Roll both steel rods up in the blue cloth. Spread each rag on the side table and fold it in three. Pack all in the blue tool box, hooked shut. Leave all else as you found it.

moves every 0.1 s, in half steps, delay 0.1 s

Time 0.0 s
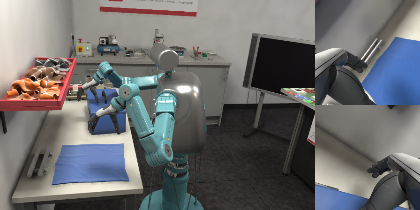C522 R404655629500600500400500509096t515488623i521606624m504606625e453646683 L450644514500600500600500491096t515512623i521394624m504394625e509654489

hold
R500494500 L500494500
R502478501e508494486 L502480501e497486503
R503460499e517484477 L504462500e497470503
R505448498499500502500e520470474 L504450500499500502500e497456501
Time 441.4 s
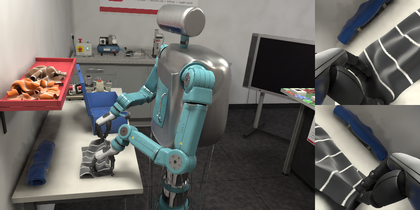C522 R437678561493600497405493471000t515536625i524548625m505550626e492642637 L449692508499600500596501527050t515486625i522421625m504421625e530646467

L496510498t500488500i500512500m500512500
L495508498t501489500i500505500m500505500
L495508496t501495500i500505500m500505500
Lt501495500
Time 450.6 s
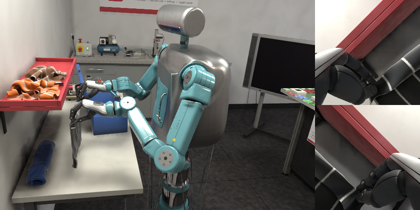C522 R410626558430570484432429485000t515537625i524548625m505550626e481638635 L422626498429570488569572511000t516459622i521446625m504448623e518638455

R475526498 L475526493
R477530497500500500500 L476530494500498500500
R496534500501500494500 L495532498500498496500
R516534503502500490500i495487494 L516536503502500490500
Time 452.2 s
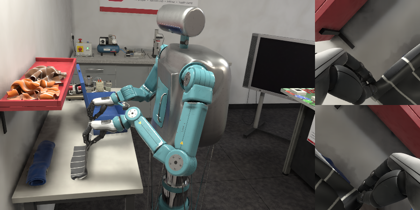C522 R425652562455588490414453480000t513537625i520549625m505550626e491641639 L437652500454588492587547515000t516459622i521446625m504448623e529641456

R528530506503500484500e506500507 L530532507503500484500
R528530506503500484500e508500506 L530530507503500484500
R531530505503500484500 L531530505503500484500
R531530505505500485500 L531530505503500484500
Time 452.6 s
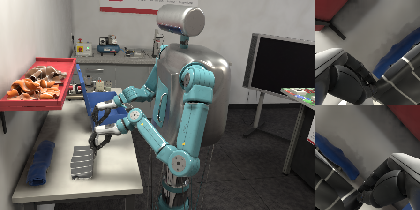C522 R431659563465593492409464479000t513537625i520550625m505550626e493641640 L443659502464593494592536516000t516459622i521446625m504448623e531642456

R531530505505500485500 L531530505503500484500e508500497
R530530507503500484500 L528528506503500484500e506500496
R530530507504500482500 L528530506503500484500
R530528507505500485500 L530530507503500484500
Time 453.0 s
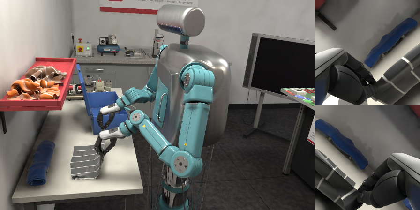C522 R439666564476597495405475478000t513537625i520550625m505550626e495641640 L450665503476597496595525517000t516459622i521446625m504448623e534642456

R531530505505500485500 L533530506503500484500
R531530505504500482500 L531530505503500484500
R530530507504500482500 L531530505502500481500
R530530507505500485500 L530530507504500482500
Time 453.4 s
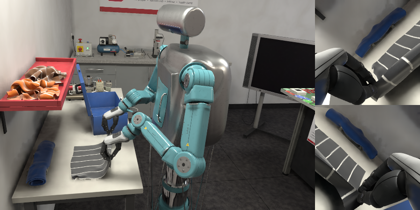C522 R445672565488599497403488478000t513537625i520550625m505550626e498642641 L457672504487599498598513517000t516459622i521446625m504448623e536643456

R530530507505500485500 L530530507503500484500
R530528507503500484500 L531528505503500484500
R526526505503500484500 L526524505502500486500
R520522504503500488500e501498503 L520520504501500487500
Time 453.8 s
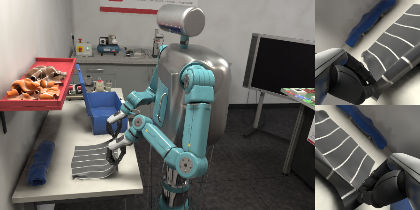C522 R452678567499600500403499478000t513537625i520550625m505550626e500643641 L464678506500600500598500517000t516459622i521446625m504448623e538643457

R514514504501500492500e498498504 L514516502501500492500
R510508502502500495500 L510510502502500495500
R506504501
hold
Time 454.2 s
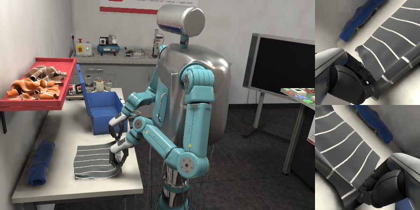C522 R455681567505600502403505478000t513537625i520550625m505550626e500642641 L467681506505600501598495517000t516459622i521446625m504448623e540644458

L500500500
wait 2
R498502499 L498502499
R494508499498500499500 L494506499
R487512499499502497500 L488512497499498497500
R483516499 L482518496
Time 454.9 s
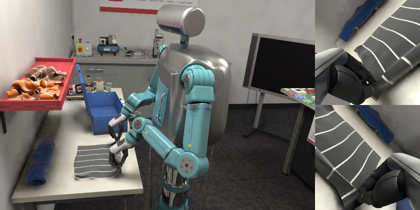C522 R455682567506600501403506478000t513537625i520550625m505550626e500643641 L466682506505600501598495517000t516459622i521446625m504448623e539644458

R477520497498502499500 L477522497
R474524495 L474524495
R476524496498500504500 L478524495500498504500e489498500
R485526495499500506500 L486524496499498506500
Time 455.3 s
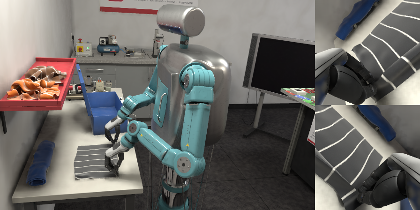C522 R450686566506600501402506479000t513537625i520550625m505550626e499643640 L462687505506600501598494518000t516459622i521446625m504448623e537644459

R498522499499500508500 L498522499499500508500
R512516503499500508500 L510518502499500508500
R522510505499500506500 L524512504499500506500
R533506506498500504500i500484493 L533506506498500504500
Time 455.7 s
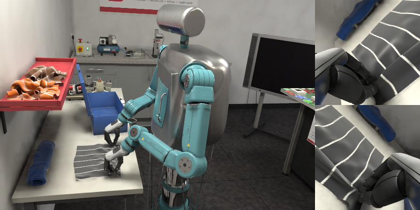C522 R450690566501600500402501479000t513537625i520550625m505550626e501643640 L462690505501600500598499519000t516459622i521446625m504448623e538644459

R536502507 L536502507
R538502508 L538502508
R538502508 L538502508
R536502507e518496514 L537502505
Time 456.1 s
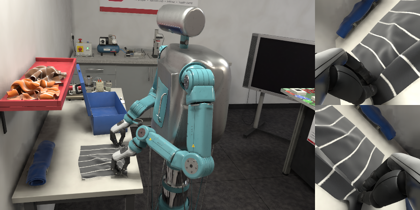C522 R457691568500600499402499479000t513537625i519549625m505550626e506643642 L469691507499600500598501519000t516459622i521446625m504448623e544644459

R532502507e514496513 L533502506
R526502505e514496508 L526502505
R520502504 L518500504
R514502504 L514500502
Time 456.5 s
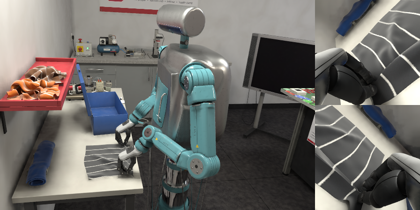C522 R464691569500600499402499479000t513537625i519549625m505550626e510642645 L475691508499600499598501519000t516459622i521446625m504448623e549643458

R508502501 L508502501
hold
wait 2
R498502499t504518493i500489495m499497497 L498502499t501491496i499507497m500499500
R496504500t502501498i502506501m499511500 L495502498t500506500i500493500m500488502
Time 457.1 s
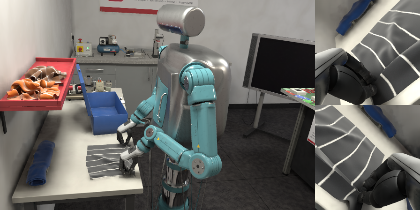C522 R465691569500600499402500479000t513537625i519549625m505550626e511642645 L477691508500600499598501519000t516459622i521446625m504448623e551643458

R494504499t502482500i502521502m499521501 L492502499t499522502i500481501m500479502
R492502499t502477500i501525501m500524501 L492500499t500526502i500477501m500476502
R492500499499500502500t501476500i500521500m500516500 L494500499t500522502i500479501m500484501
R494500499t500488499i500518497m500512499 L494500499i500485499m500492500
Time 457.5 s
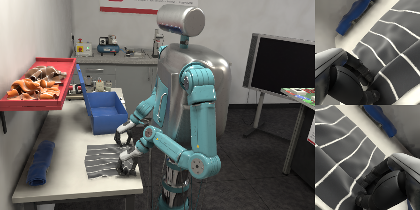C522 R464691569500600499402500479026t515525625i521565627m504567626e511642645 L476691508500600499598500519030t515475624i521431625m504429625e550643458

Ri500508498 Lt500504500i500491499m500497500
Rt500499500i500503500 Li500494499
R498500499t500501500i500499501 Li500501501
Li500505501
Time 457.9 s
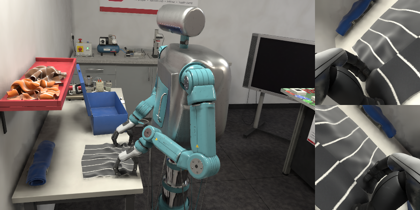C522 R463692569499600499402499479051t515513624i521580625m504579625e511642645 L475691508500600499598501519052t515485624i521416625m504421625e549643458

Rt500501500
hold
hold
R500486500 L500488500501500503500
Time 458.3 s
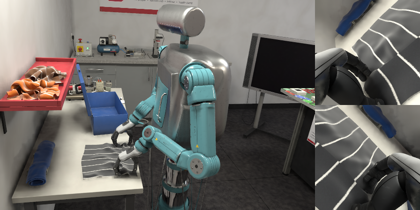C522 R463692569499600499402499479050t515514624i521579626m504579625e510642645 L475691508500600499598501519050t515486624i521420626m504421625e549643458

R498474499501500503500 L498474499500500504500
R495460498499500506500 L495462498499500506500
R488454497499502508500 L488454497499500508500e491498492
R482454496500502509500 L480456496498500510500
